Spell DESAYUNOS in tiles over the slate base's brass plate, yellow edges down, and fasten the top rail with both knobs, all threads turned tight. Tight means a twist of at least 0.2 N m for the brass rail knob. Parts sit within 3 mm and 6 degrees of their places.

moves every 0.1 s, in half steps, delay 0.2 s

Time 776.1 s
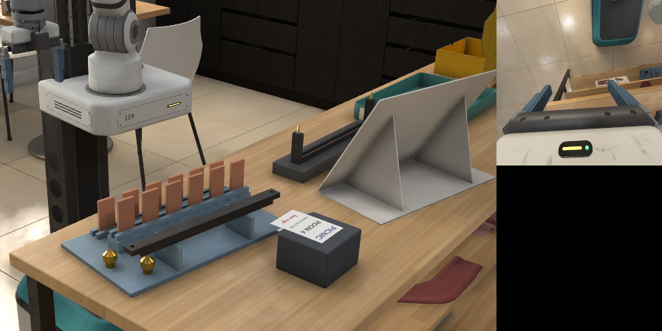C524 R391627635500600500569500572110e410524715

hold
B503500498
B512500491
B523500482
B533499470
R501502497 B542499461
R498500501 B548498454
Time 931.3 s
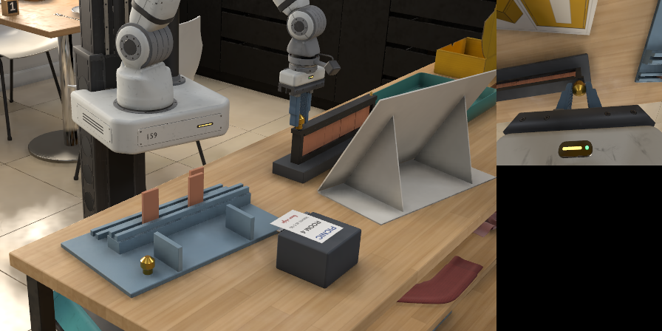C524 R537651657500600500431500428024e477529692

R500500500499618498500
R500500500500618500500
R500500500500618500500
R500500500500618500500
R500500500498618501500
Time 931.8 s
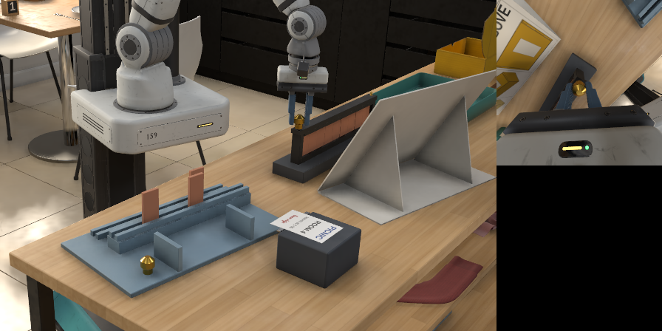C524 R537651657500600500402500521024e477529692

R500500500498618501500
R500500500497618499500
R500500500499618498500
R500500500499618498500
R500500500499618498500
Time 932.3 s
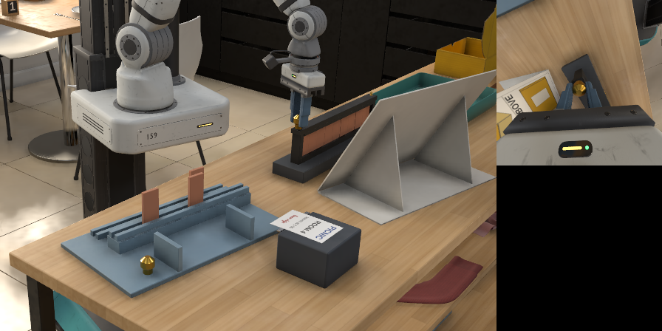C524 R537651657500600500469500595024e477529691

R500500500498618501500
R500500500498618501500
R500500500498618501500
R500498500498618501500
R500498500498618501500
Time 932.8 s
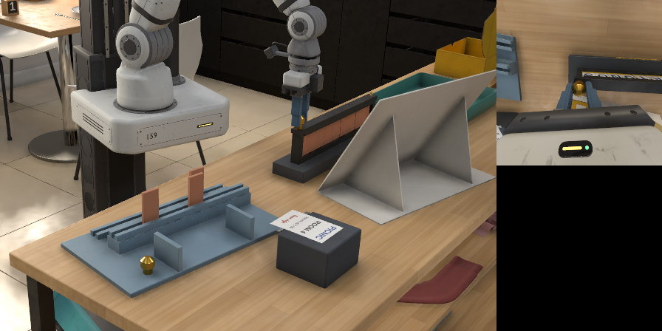C524 R537651657500600500566500575024e477529691

R500498500498618501500
R500498500498618501500
R500498500498618501500
R500498500500618500500
R500498500499618498500
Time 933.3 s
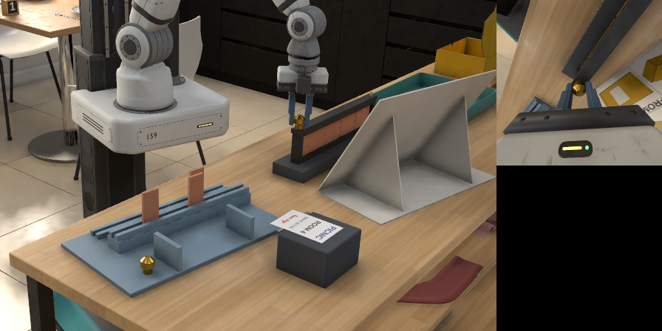C524 R537651657500600500598500480024e477529691

R500498500499618498500
R500498500497618499500
R500498500497618499500
R500498500497618499500
R500498500497610499500
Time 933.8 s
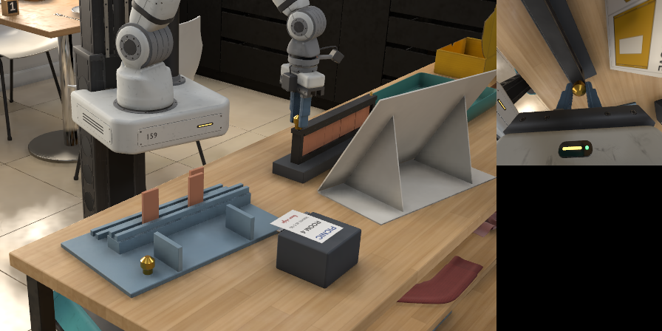C524 R537651657500600500532500405024e477529691

R500498500498572501500
R500498500498528501512
hold
hold
R500500500500500500500
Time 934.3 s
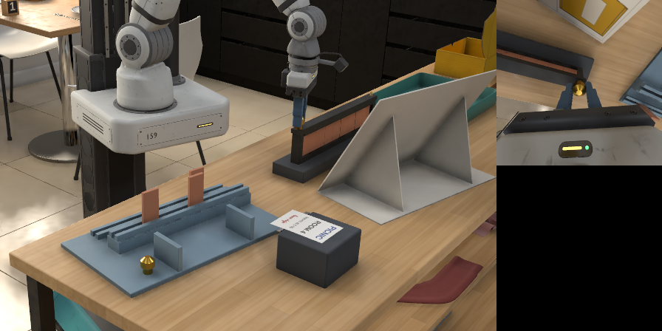C524 R537651657500600500470500405025e477529691

R500500500
hold
hold
R500500500500456500500
R500502500500412500500
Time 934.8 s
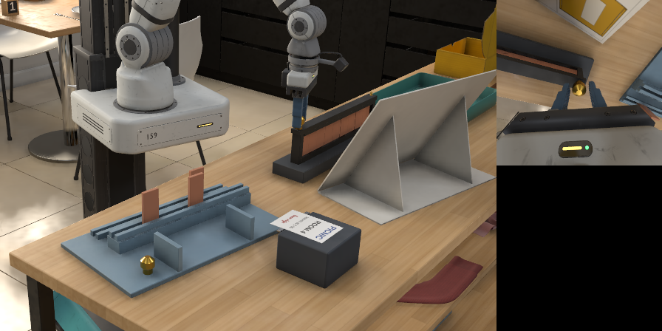C524 R537651657500600500470500405036e477529691

R500502500500388500500
R500500500500386500500
R500500500500386500500
R498500501500388500500
R498500501501388502500
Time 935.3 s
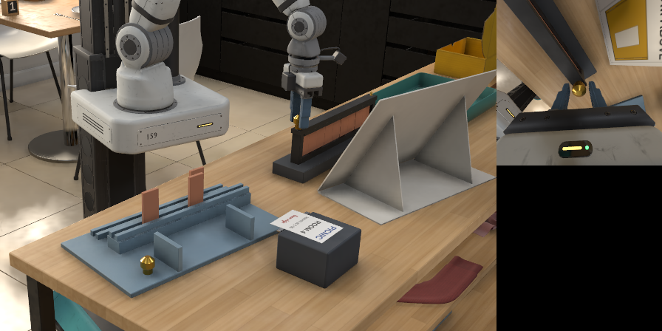C524 R537651657500600500548500412036e477529691

R500498500501388502500
R500500500501386502500
R500500500502386499500
R500500500502388499500
R500500500500388500500
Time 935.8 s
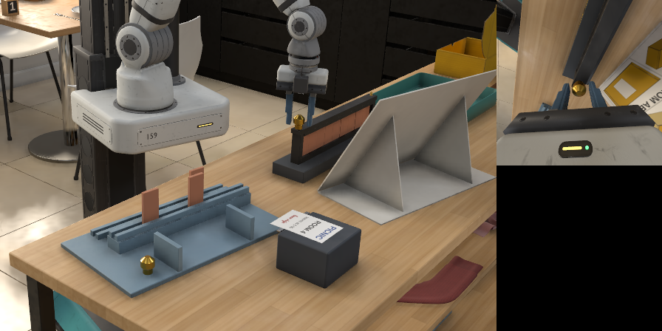C524 R537651657500600500600500503036e477529692

R500500500500388500500
R500498500501386502500
R500498500501386502500
R500500500500388500500
R500500500500388500500
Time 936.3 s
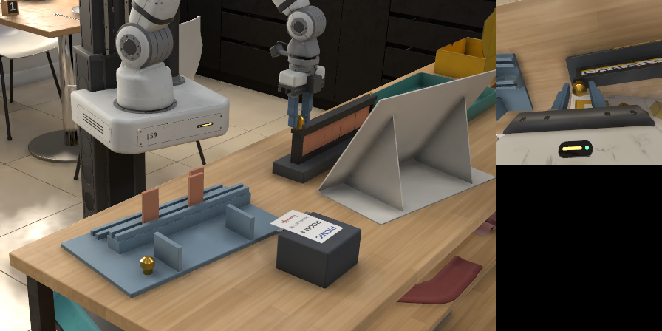C524 R537651657500600500552500585036e477529691

R500500500500388500500
R500500500501386502500
R498500501500394500464
R500500500500432500500
R500498500500472500500
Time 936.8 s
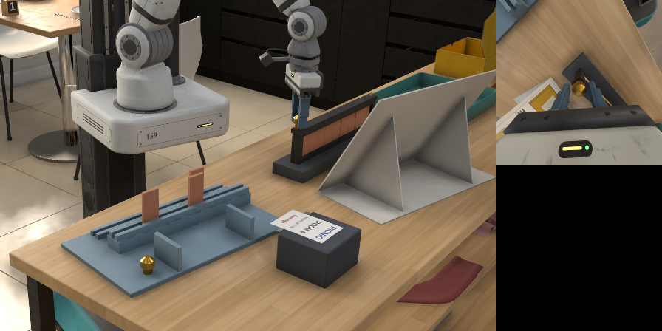C524 R537651657500600500458500591034e477529691

hold
hold
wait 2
R500500500500546500500
R500500500500592500500
R500500500500614500500
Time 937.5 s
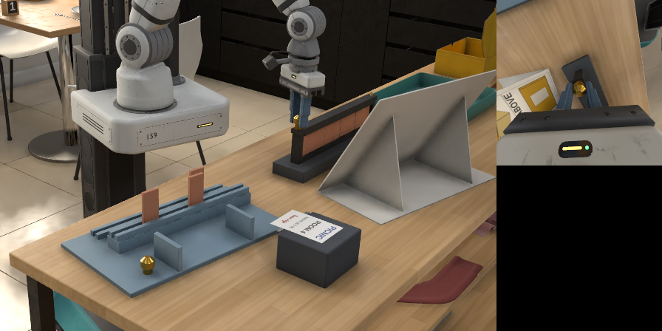C524 R537651657500600500447500585024e477529691

R500500500500616500500
R500500500499616498500
R500500500499616498500
R500500500498616501500
R500498500500616500500
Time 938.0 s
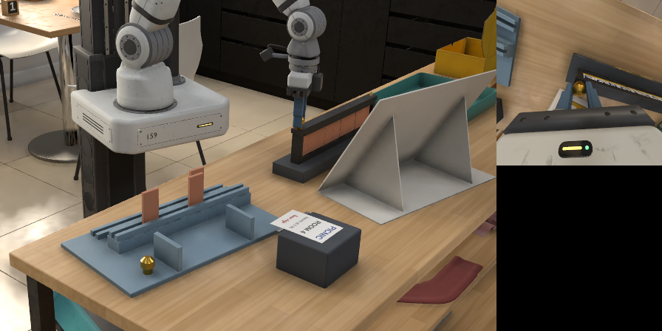C524 R537651657500600500545500590024e477529691

R500498500500616500500
R500498500498616501500
R500498500498616501500
R500498500498616501500
R500498500499616498500
